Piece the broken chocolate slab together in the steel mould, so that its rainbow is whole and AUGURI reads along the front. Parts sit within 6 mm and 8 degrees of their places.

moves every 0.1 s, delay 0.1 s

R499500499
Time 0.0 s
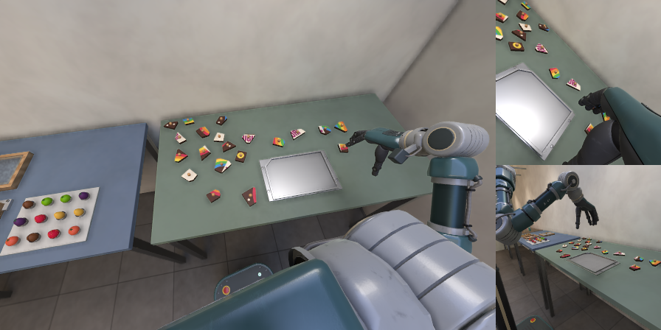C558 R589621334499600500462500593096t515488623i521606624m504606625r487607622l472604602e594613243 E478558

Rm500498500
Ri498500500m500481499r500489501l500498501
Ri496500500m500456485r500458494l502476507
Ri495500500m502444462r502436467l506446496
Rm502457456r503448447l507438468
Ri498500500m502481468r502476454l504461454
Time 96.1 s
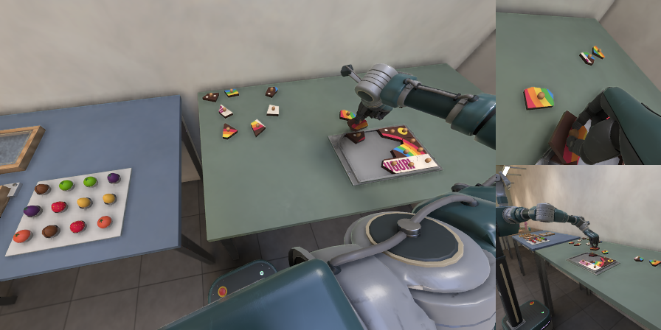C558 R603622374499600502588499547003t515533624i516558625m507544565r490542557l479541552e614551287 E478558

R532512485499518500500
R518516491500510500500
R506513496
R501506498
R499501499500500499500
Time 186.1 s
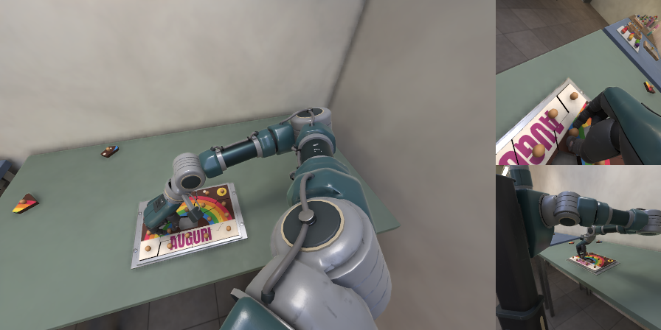C549 R443635305497600498411497454005t515533625i516561626m507545565r490541558l479541552e540574346 E445549

R500487498t500493500i500505500m500500502r500500502l500499502
R501486498r500499504l500499504
R501484499m500498505l500499503
R500484499m500499504l501498503
R500489498i499501500r500500502l501499503
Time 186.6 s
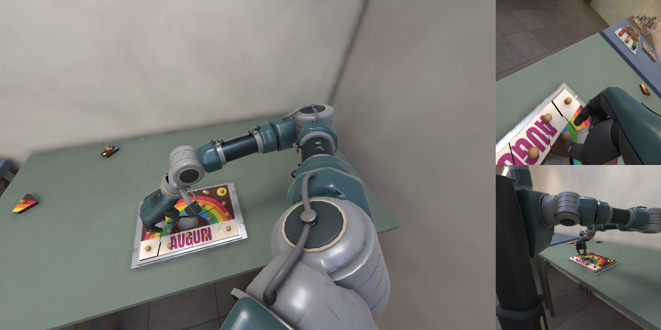C549 R443628305497600498411497454014t515527624i516567626m507544568r490540561l478540555e541572346 E445549

R500496498m500500502r500500502
Rm500500502r500500502
Rr500500502l500500501
Rm500500502r500500502l500500501
Rm499500502r500500502 B502502500
Rm499500502l500501501 B508509500
Rm500500502 B516519500
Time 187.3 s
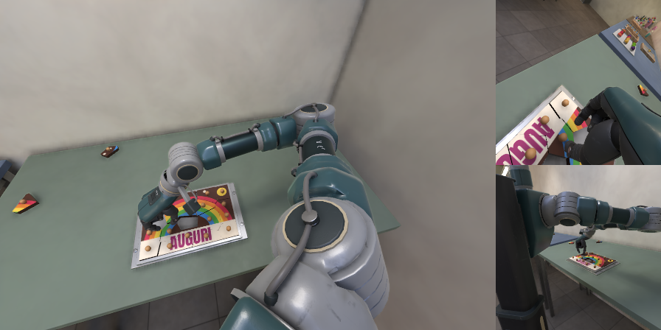C549 R442626305497600498411497454014t515526624i515568626m507543572r490540565l479539559e541571346 E445549

B525529501
B532538501
B538545502
B542550501
B544552501
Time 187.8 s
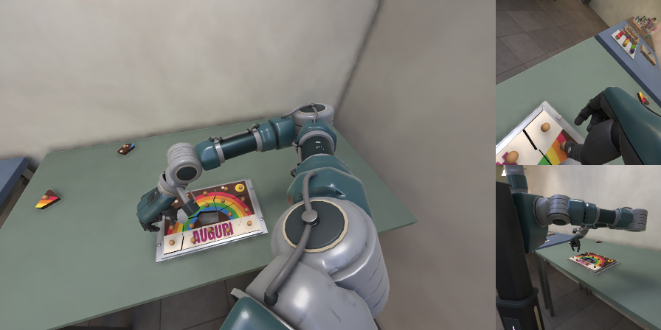C549 R442626305497600498411497454014t515526624i515568626m507543574r490540566l478539560e536572345 E445549

B545552501
B543550501
B540546501
B535541501
B529534501
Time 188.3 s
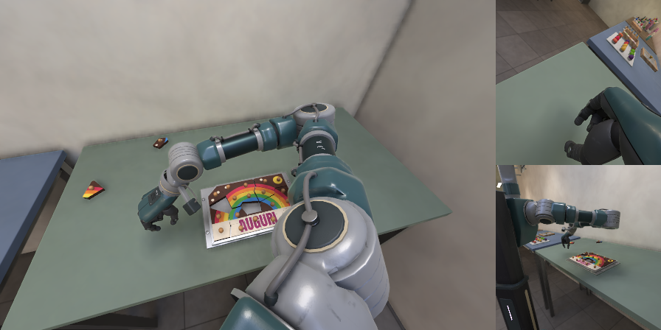C549 R443626305498600498411497454014t515526624i515568626m507543574r490540566l478539560e542571346 E445549

B521525501
B513515500
hold
hold
hold
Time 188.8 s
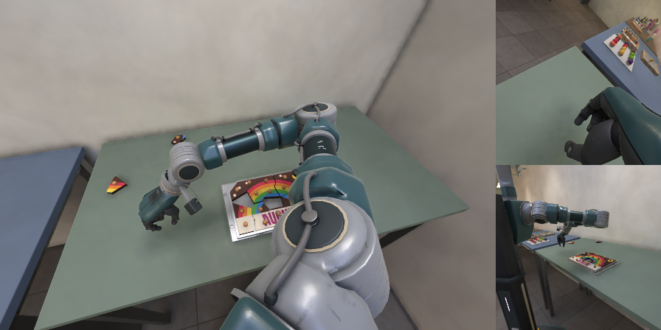C549 R444626306498600498411497454014t515526624i515568626m507543574r490540566l478539560e543571346 E445549

hold
hold
hold
hold
hold
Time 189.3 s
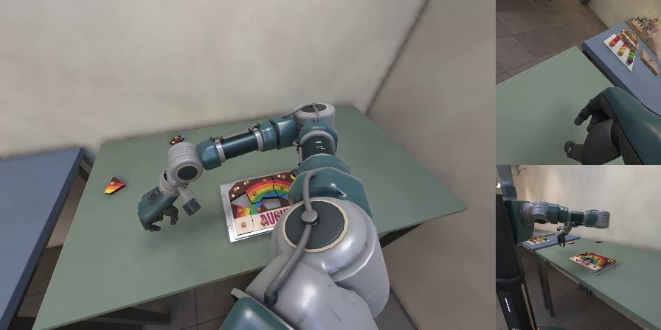C549 R443626305498600498411497454014t515526624i515568626m507543574r490540566l478539560e541571346 E445549

R499499507500504500500
R496500517500509500500
R493500532500516500500
R491500543500522500500
R490499552501527500500
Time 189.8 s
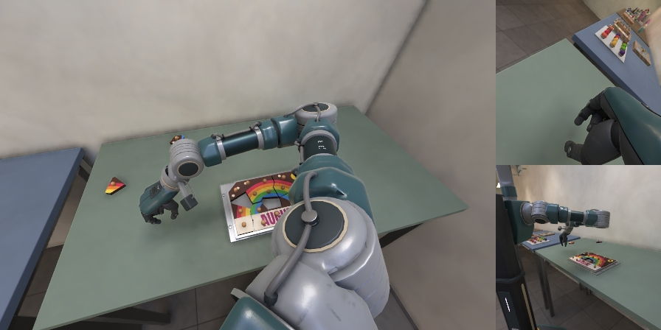C549 R441626312498600498407497465014t515526624i515568626m507543574r490540566l478539560e542571346 E445549

R489499555501529499500
R488498557500529499500
R487499558500529500500
R488499558501529500500
R488499558501530500500
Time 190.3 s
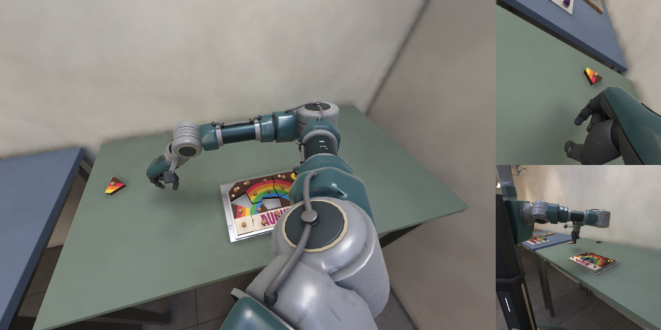C549 R435626341498600499401498513014t515526624i515568626m507543574r490540566l478539560e542571346 E445549

R488498557501530500500
R488498558501530500500e477504503
R488498558501529500500
R487499558501529499500
R487499557500529499500
